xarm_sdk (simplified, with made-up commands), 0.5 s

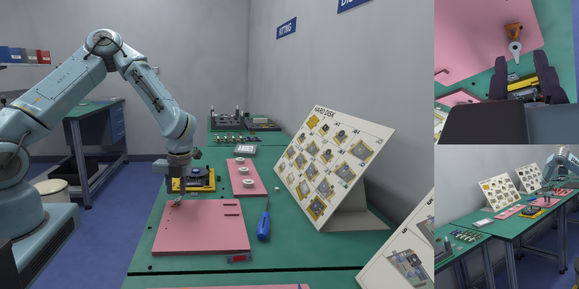R 171 -413 877, 0 0 -100, 29 96 0, 31. Base. Camera -508 -496 1219, 96 -3 -29, -3 -100 0
arm.set_servo_cartesian([170.6, -413.2, 877.4, -180.0, -0.1, 163.0])
arm.set_gripper_position(364)
base.move(0.0, 0.0, 0.0)

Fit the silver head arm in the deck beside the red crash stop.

arm.set_servo_cartesian([166.8, -411.9, 871.3, -180.0, -0.1, 160.6])
